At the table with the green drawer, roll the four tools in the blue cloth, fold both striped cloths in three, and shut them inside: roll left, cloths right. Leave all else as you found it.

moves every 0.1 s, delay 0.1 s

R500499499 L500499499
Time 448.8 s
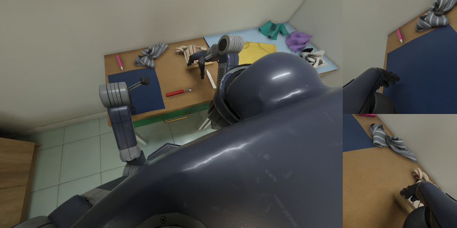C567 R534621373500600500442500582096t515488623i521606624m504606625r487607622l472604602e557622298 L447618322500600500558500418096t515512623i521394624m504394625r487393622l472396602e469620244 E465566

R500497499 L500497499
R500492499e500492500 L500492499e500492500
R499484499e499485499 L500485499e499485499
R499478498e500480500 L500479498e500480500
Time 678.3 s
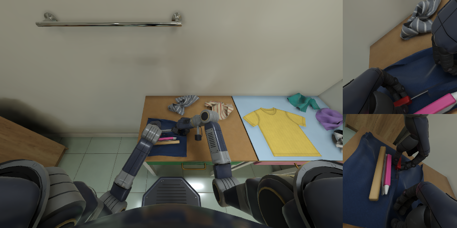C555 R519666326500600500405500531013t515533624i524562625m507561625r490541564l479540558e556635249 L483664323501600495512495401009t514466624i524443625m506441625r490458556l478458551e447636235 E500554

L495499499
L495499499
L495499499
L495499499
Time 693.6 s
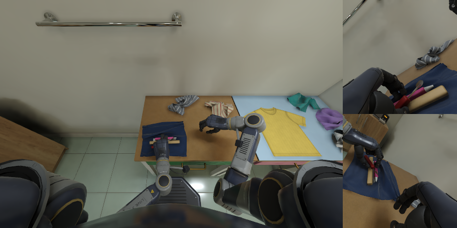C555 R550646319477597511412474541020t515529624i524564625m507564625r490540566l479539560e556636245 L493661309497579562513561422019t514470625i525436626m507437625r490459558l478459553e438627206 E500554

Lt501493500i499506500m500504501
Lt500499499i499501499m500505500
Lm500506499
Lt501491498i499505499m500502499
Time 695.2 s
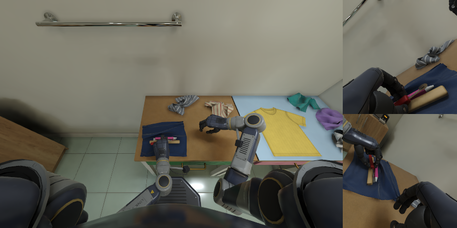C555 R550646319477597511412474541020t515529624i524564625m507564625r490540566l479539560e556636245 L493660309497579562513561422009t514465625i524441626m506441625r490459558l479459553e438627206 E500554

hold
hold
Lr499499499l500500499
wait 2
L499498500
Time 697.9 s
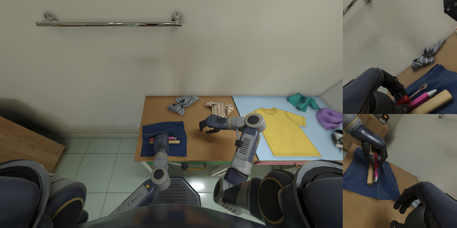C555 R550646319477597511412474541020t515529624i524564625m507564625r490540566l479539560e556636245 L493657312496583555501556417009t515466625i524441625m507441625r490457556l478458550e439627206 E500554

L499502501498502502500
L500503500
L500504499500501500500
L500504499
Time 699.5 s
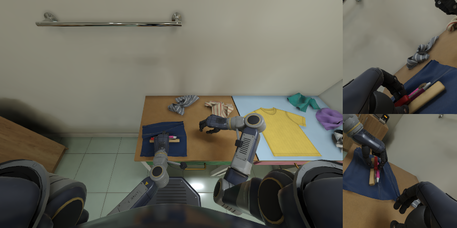C555 R550646319477597511412474541020t515529624i524564625m507564625r490540566l479539560e556636245 L493660313496585553496553415014t515467625i524438626m507438626r490457556l478458550e439627206 E500554

Li500499500m500499500r500501503
Lr500502507l501502506
Lt500499500r500500504l501501503
L500499500m499500500r500500504
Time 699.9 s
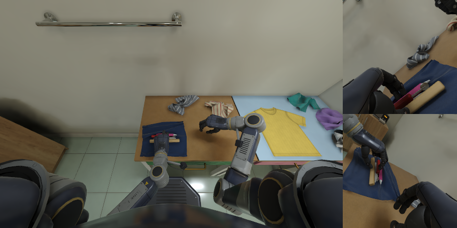C555 R550646319477597511412474541020t515529624i524564625m507564625r490540566l479539560e556636245 L493660313496585553496553415021t515472625i524435626m507436626r490459561l478460555e439627206 E500554

Lr500500502l500500502
L500499500i500501500r500500502
Lr500500502
L499499500l500500502
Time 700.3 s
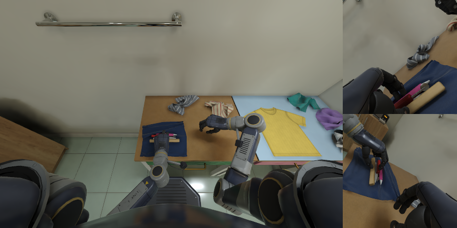C555 R550646319477597511412474541020t515529624i524564625m507564625r490540566l479539560e556636245 L493660313496585553496553415020t515471625i524436626m506436626r490459564l478461557e439627207 E500554

Lr500501501
L500499500r500501501
hold
Ll501500500
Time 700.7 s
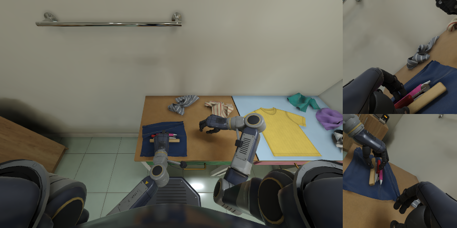C555 R550646319477597511412474541020t515529624i524564625m507564625r490540566l479539560e556636245 L493660314496585553496553415020t515471625i524436626m506436626r490460566l478461559e439627207 E500554

hold
hold
L499498499499500500500t500507500i500493500m500493500
L499496499498500500500t500515500i500484500m500485500
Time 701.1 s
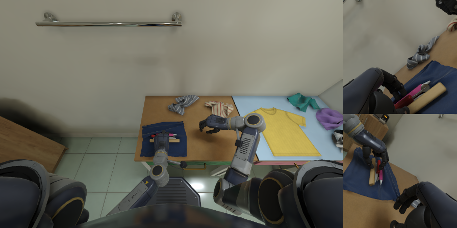C555 R550646319477597511412474541020t515529624i524564625m507564625r490540566l479539560e556636245 L493660314496585553496553415020t515471625i524436626m506436626r490460566l479461559e440627207 E500554

L499494500497499499500t500520500i499479500m500480500
L499493500495499499500t500515499
L499493500495499499500
L499493500495499499500
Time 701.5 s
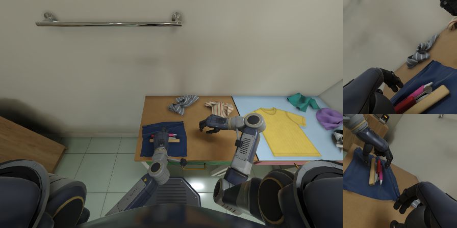C555 R550646319477597511412474541020t515529624i524564625m507564625r490540566l479539560e556636245 L493658314496587548497548412058t515489625i523416626m506417626r490460566l479461559e440628208 E500554

L498494500495499499500
L498495501494500499500
L498497501492500499500
L497499502490499499500
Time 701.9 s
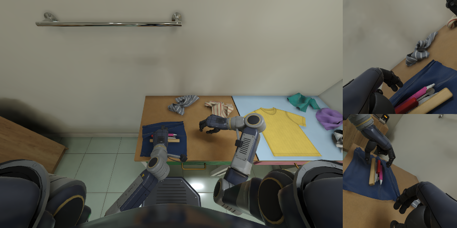C555 R550646319477597511412474541020t515529624i524564625m507564625r490540566l479539560e556636245 L493656314497591541498541409063t515492624i523414626m506415626r490460566l479461559e442629210 E500554

L496499502489500499500
L496499502489500499500
L497499502489500499500
L497500502489500499500
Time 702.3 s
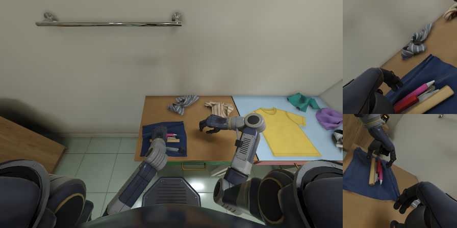C555 R550646319477597511412474541020t515529624i524564625m507564625r490540566l479539560e556636245 L491656315498597523499523403063t515492624i523414626m506415626r490460566l479461559e444632216 E500554

L497500502489500499500
L497500501490500499500
L497499501492500499500
L498499501494500499500
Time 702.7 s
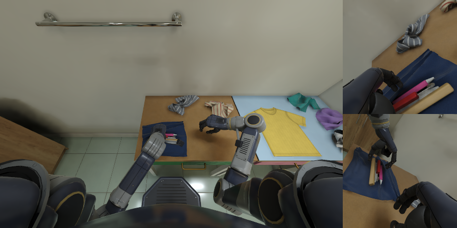C555 R550646319477597511412474541020t515529624i524564625m507564625r490540566l479539560e556636245 L490656315500600508499508400063t515492624i523414626m506414626r490460566l479461559e446634225 E500554

L499500500497500500500
L499500499
hold
hold
L502501500
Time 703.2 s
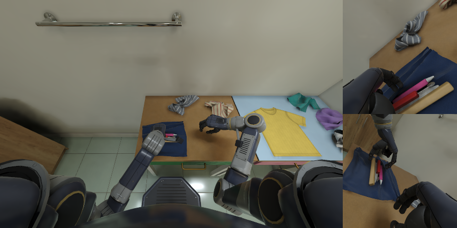C555 R550646319477597511412474541020t515529624i524564625m507564625r490540566l479539560e556636245 L490656315500600504499504400063t515492624i523414626m506415626r490460566l479461559e446635228 E500554

L505503501499500500500
L507505502498500500500
L509506502
L509506502499501500500
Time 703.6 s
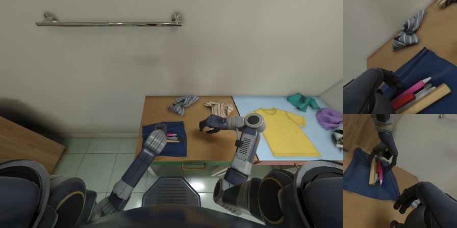C555 R550646319477597511412474541020t515529624i524564625m507564625r490540566l479539560e556636245 L492657316500600502499502400063t515492624i523414626m506415626r490460566l479461559e446635231 E500554

L508506502499501500500
L505506501499501500500
L502506500
L500506499
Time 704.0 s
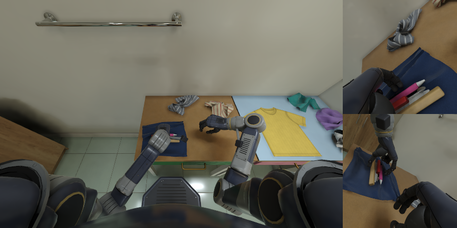C555 R550646319477597511412474541020t515529624i524564625m507564625r490540566l479539560e556636245 L495661317500600500498500400063t515492624i523414626m506415626r490460566l479461559e446635234 E500554

L499507499
L499507499
L499506499
L499505500
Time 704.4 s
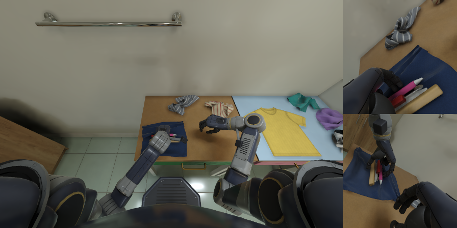C555 R550646319477597511412474541020t515529624i524564625m507564625r490540566l479539560e556636245 L495664317500600500498500400063t515492624i523414626m506414626r490460566l479461559e446635233 E500554

L500504500
hold
hold
hold
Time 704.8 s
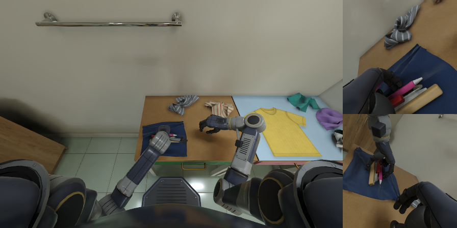C555 R550646319477597511412474541020t515529624i524564625m507564625r490540566l479539560e556636245 L495665317500600500498500400063t515492624i523414626m506415626r490460566l479461559e446635232 E500554

Lt500497501m501502500
Lt500494501i500509500m500505500
Lt500494500i500511500
Lt500497500i500505500m500505500
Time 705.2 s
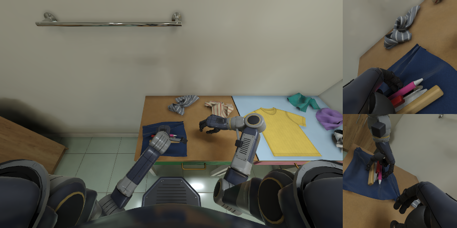C555 R550646319477597511412474541020t515529624i524564625m507564625r490540566l479539560e556636245 L495665317500600500498500400055t515488625i523419626m506417626r490460566l479461559e446635232 E500554

Lt500497500i500504500m500505500
Lt500496500m500505500
hold
Lt500498499i500503499m500502499
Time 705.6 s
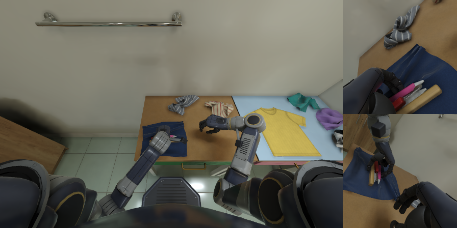C555 R550646319477597511412474541020t515529624i524564625m507564625r490540566l479539560e556636245 L495665317500600500498500400047t515486625i523424626m506423626r490460566l479461559e446635232 E500554

Lt501496499i500504499m500503499r500500498l500500498
Li500504499r500500497
L499499500i500503500m500502500r500500497l500500497
Lm500502500r500500497
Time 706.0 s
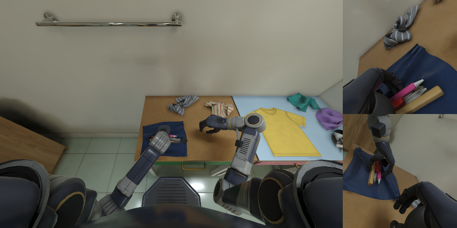C555 R550646319477597511412474541020t515529624i524564625m507564625r490540566l479539560e556636245 L495665317500600500498500400043t515484624i523426625m506425625r490460564l479461558e446635232 E500554

L500500501t500496500i500503500r500499498l500499498
Lt500498500i500499500m500499500r500500502l500501502
Lt500497500i500498500m500499500r500500504
L499499500r500501503
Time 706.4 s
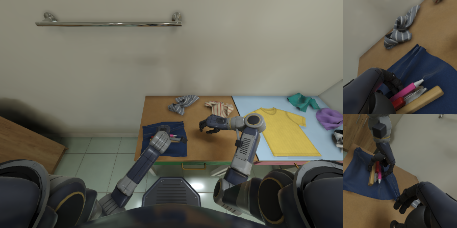C555 R550646319477597511412474541020t515529624i524564625m507564625r490540566l479539560e556636245 L495665317500600500498500400044t515484624i524426625m506425625r490460562l478460556e446635233 E500554

Lt500496500r500500502l500500502
L500499501
hold
L500500500m500501500
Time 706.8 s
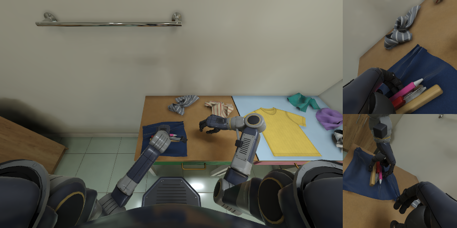C555 R550646319477597511412474541020t515529624i524564625m507564625r490540566l479539560e556636245 L495665318500600500498500400044t515482624i524424625m506424625r490460566l478461559e446635233 E500554

Lt499497500i500501500
Lm500502500
hold
Li500502500
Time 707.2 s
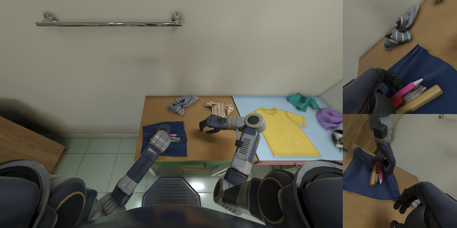C555 R550646319477597511412474541020t515529624i524564625m507564625r490540566l479539560e556636245 L495665318500600500498500400044t515482625i524424626m506424626r490460566l478461560e446635233 E500554

Lt500496500m500502500
Lt500498500i500500499m500501500
Lt500503500i500495500m500496500
Lt500504500i500494500m500495500
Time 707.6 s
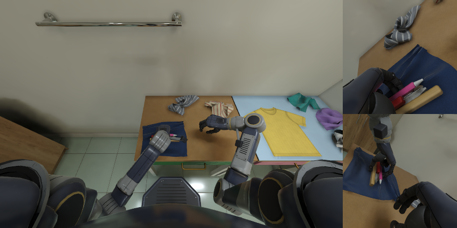C555 R550646319477597511412474541020t515529624i524564625m507564625r490540566l479539560e556636245 L495665318500600500498500400044t515483625i524424625m506424626r490460566l478461560e446635233 E500554

Lt501505499m500495499
hold
Lt500502500m500499500
hold
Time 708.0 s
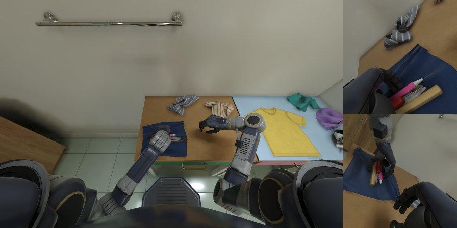C555 R550646319477597511412474541020t515529624i524564625m507564625r490540566l479539560e556636245 L495665318500600500498500400055t515488624i524418625m506418625r490460566l478461560e446635233 E500554

Li500501500
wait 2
R498500497500502500500t500501500i500501500 L499498499t500494500i500506500m500506500
R496500495499505499500t500505499i500499500m500498500r500501499l500500499 L499496499t500488500i500512500m500512500
R493500493498508498500t500501500m500499500r499500500l500499500 L500493499t500488500i500512500m500512500
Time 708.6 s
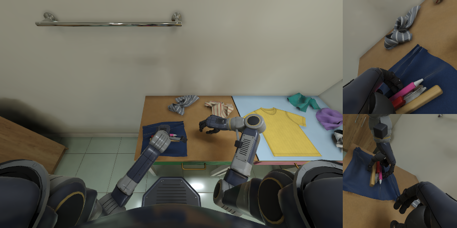C555 R549646319477597511413474543019t515530624i524565625m507564625r490540566l479539560e556636244 L495665318500600500498500400048t515485625i524422625m506422625r490460566l478461560e446635233 E500554

R489501491498510498500t500503500l500500499 L500490499t500497500i500509500m500509500
R487502490498512497500t500498501r500500501l500500501 L500488498t501494499i499503499m500503499r500500499l501500499
R487501489497514497500 L500487498t501488498i499505499m500505498r500500497l501499498
R487501489497514497500 L499488498t501490498i500503499m500503498l501499497
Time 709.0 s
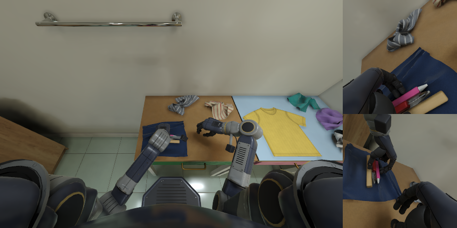C555 R545647315483598511421480558016t515532624i524563625m507563625r490540566l479539559e553636235 L495660318500600500498500400033t515479624i523431625m506431625r490460566l479461559e446636235 E500554

R487502490498514497500t500499500 L497489497t500492498i500504499m500503499r500500497
R487502490498514497500 L493490494t499499501i500503501m500503501r500500502l500500502
R487501489498513497500 L489491491500499500500i500502501
R488501489498513497500 L485493488t500500502m500503501
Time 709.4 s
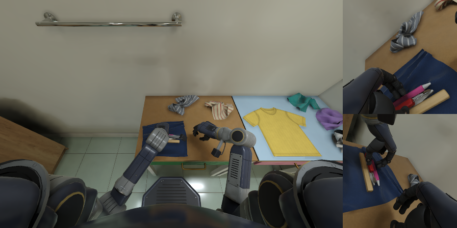C555 R540648311490599510435486575018t515530625i524563625m507563625r490540567l479539560e550634222 L493656316500600500498500400021t515471624i523435625m506434625r490460564l479461558e446636235 E500554

R488501490497514497500 L482494486t500498500i500502500m500502500
R487502489497514498500 L480494485t501492498i500505499m500504499r500500498l500500498
R487503489498514499500 L480494485500499500500t500499500i500501500m500501500r500500501l500501500
R487504489498514499500 L481495485i500499500m500499500r500500501l500500501
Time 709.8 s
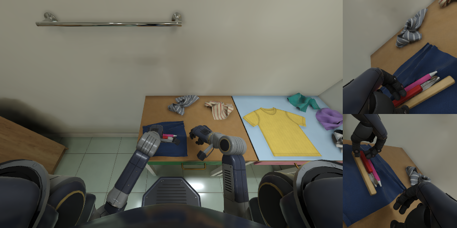C555 R534649306495600507452492587018t515530624i524563625m507563625r490540567l479539560e550631212 L485653310500600500499500400013t516467624i523439625m506438625r490460565l479461558e446634225 E500554

R487505489498514500500 L480496485
R487506488498514500500 L480498484m500499500e505490470
R487506488497514500500 L481500485500500499500e505488470
R488505489497514500500 L481502485e504486470
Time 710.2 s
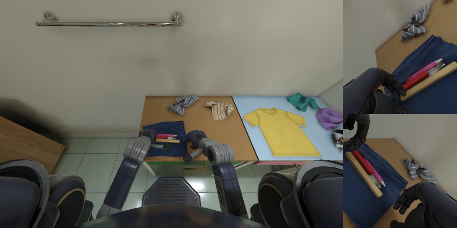C555 R528652301497600504472495596018t515530624i524563625m507563625r490540567l479539560e551626203 L476652304501600500500500400017t515469625i523437625m506436625r490460566l479461560e447631212 E500554

R488506489498514500500e493492488 L481504485500500499500
R488506489498513501500e492492488 L482506485500499498500
R489505490498512501500 L483505487
R492503493498509500500 L488504490500500499500
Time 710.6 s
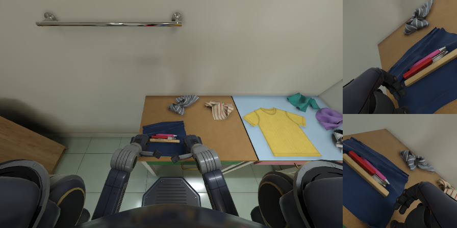C554 R523654297496600501492498600018t515530624i524563625m507563625r490540567l479539560e549623198 L468654297503600500500500400017t515469625i523437625m506436625r490460566l479461560e449624199 E500554

R495502496499506500500 L493502494
L497501497
hold
hold
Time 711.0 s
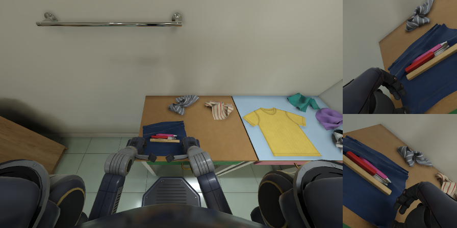C554 R521655295496600500500500600018t515530624i524563625m507563625r490540567l479539560e547622197 L465655295504600500500500400017t515469625i523437625m506436625r490460566l479461560e449620194 E500554

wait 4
L501500500
hold
L500500500
hold
R500502499 L500502500
R501506498 L499506499
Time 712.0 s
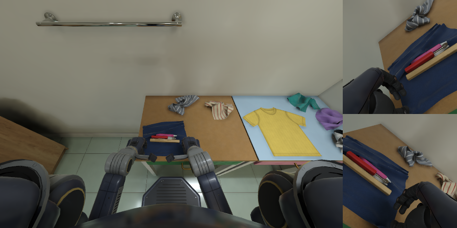C554 R521655295496600500500500600018t515530624i524563625m507563625r490540567l479539560e547622197 L465655295504600500500500400017t515469625i523437625m506436625r490460566l479461560e449620195 E500554

R501510498 L498510498
R501512498 L498512498
R502513498 L498513498
R501513498 L498512498
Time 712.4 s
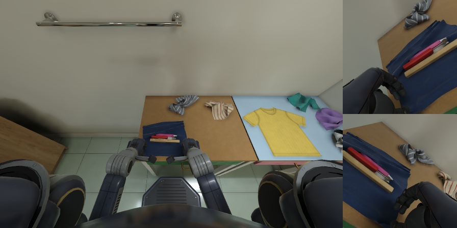C554 R522659295496600500500500600018t515530624i524563625m507563625r490540567l479539560e547621195 L465659295504600500500500400017t515469625i523437625m506436625r490460566l479461560e449619193 E500554

R501511499 L499511499
R501508500 L500508500
R500506500 L500506500
R500505500 L500506500
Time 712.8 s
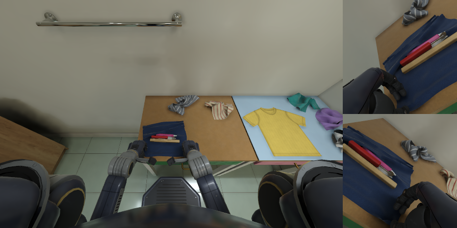C554 R522664294496600500500500600018t515530624i524563625m507563625r490540567l479539560e548620194 L464664295504600500500500400017t515469625i523437625m506436625r490460566l479461560e449618192 E500554

R500505500 L500505499
R500504500 L500504499
R500503500 L500503500
hold
